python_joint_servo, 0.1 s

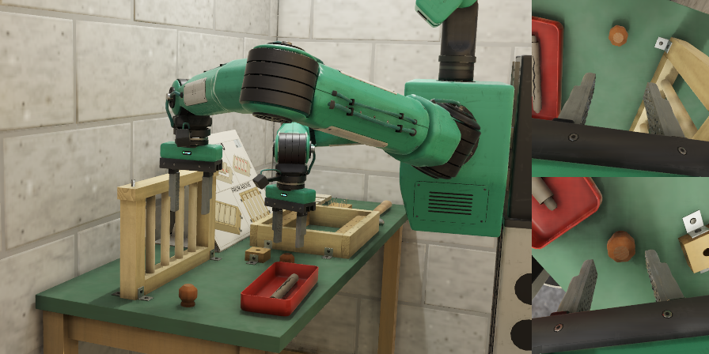R joints 82 21 -92 122 -100 90 -144, 396 -5 74, 0 0 -100, 91 -42 0, 52. L joints 115 54 -113 112 102 -82 143, 534 277 192, 1 -1 -100, 100 -2 1, 52. Torso joints 585. Camera 68 1591 475, 23 -96 -16, -97 -24 3
right.servo_j([1.425, 0.359, -1.613, 2.128, -1.739, 1.566, -2.505])
right.gripper.move(0.052)
left.servo_j([2.014, 0.949, -1.973, 1.962, 1.785, -1.434, 2.504])
left.gripper.move(0.052)
torso.move(0.585)

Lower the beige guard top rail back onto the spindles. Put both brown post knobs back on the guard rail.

right.servo_j([1.425, 0.360, -1.613, 2.129, -1.738, 1.566, -2.506])
left.servo_j([1.950, 0.978, -2.035, 1.978, 1.703, -1.357, 2.503])
